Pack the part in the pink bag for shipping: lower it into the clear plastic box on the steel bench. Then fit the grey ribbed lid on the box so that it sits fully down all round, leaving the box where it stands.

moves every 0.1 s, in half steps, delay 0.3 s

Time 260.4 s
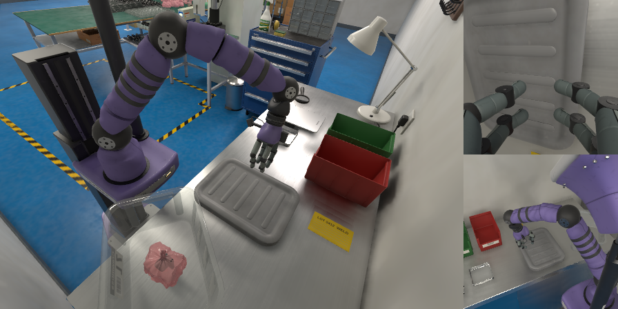C544 R537633376484594470552533579030t518477647i518523647m482523647r482477646e470543389

R502502504
hold
hold
R500520500
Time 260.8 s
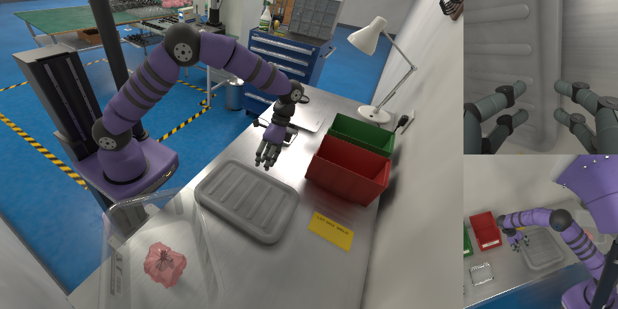C544 R542637382483593469552536578030t518477647i518523647m482523647r482477646e476548392

R500542500500498500500
R502546500
R500536500
R498528500
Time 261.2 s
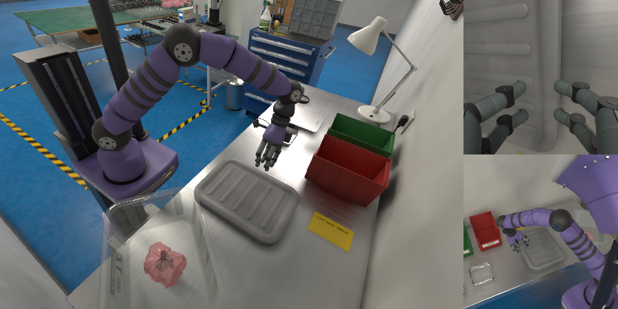C544 R542639382483593469552536578030t518477647i518523647m482523647r482477646e476548392

R500520500
R500510500
hold
hold
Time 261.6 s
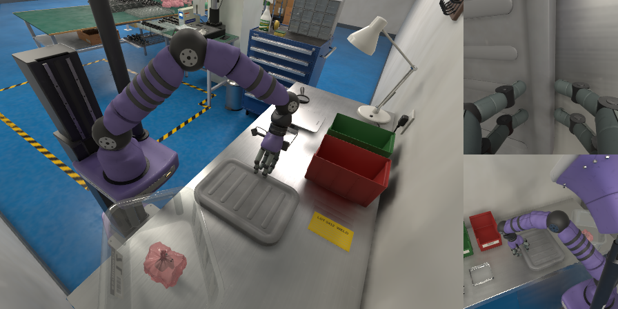C544 R542648382483593468551536578030t518477647i518523647m482523647r482477646e479551393

Rt500503500i500497500m500497500r500502500
Rt500505500i500495500m500495500r500504500
Rt500505500i500495500m500495500r500505500
Rt500505500i500495500m500495500r500505500
Rt500505500i500495500m500495500r500505500
